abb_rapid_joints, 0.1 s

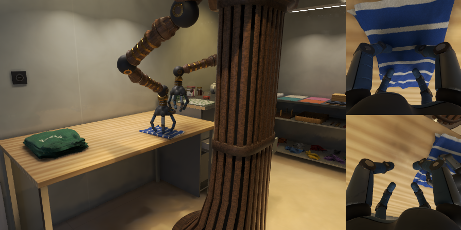R joints 58 72 -114 107 64 -74 -8, 590 -270 949, 0 0 -100, 42 91 0, 75, tips 0 -47 179, 47 0 179, 0 48 179, -48 0 179. L joints 12 62 -113 82 62 -66 37, 560 -79 825, 0 0 -100, -71 71 0, 89, tips 0 55 179, 54 0 179, 0 -54 179, -55 0 179. Torso joints 544. Base. Camera -670 1101 1319, 68 -70 -22, -72 -69 0
T_ROB_R: MoveAbsJ [57.6,71.8,-113.8,106.6,64.5,-73.7,-8.3], vmax, fine, tool0;
T_ROB_R: g_MoveTo 75.3;
T_ROB_R: Set_thumb [0.0,-47.4,179.0];
T_ROB_R: Set_index [47.5,0.2,179.1];
T_ROB_R: Set_middle [0.0,47.6,179.1];
T_ROB_R: Set_ring [-48.0,-0.2,178.9];
T_ROB_L: MoveAbsJ [12.0,61.5,-112.7,81.7,62.4,-66.1,36.6], vmax, fine, tool0;
T_ROB_L: g_MoveTo 89.3;
T_ROB_L: Set_thumb [0.0,54.7,179.1];
T_ROB_L: Set_index [54.4,0.4,179.0];
T_ROB_L: Set_middle [0.3,-54.3,179.5];
T_ROB_L: Set_ring [-54.7,0.1,179.0];
Set_torso [544.0];
Set_base [0.0,0.0,0.0];

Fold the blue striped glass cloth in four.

T_ROB_R: g_MoveTo 75.2;
T_ROB_R: Set_thumb [0.0,-47.5,179.0];
T_ROB_R: Set_index [47.1,0.2,179.0];
T_ROB_R: Set_middle [0.0,47.0,178.9];
T_ROB_R: Set_ring [-48.1,-0.2,178.8];
T_ROB_L: MoveAbsJ [11.8,61.2,-112.7,81.2,62.3,-65.8,36.3], vmax, fine, tool0;
T_ROB_L: g_MoveTo 89.1;
T_ROB_L: Set_thumb [0.0,54.3,179.0];
T_ROB_L: Set_index [54.6,0.4,179.0];
T_ROB_L: Set_middle [0.3,-54.4,179.4];
T_ROB_L: Set_ring [-53.9,0.1,178.9];
Set_base [-0.1,0.1,0.0];
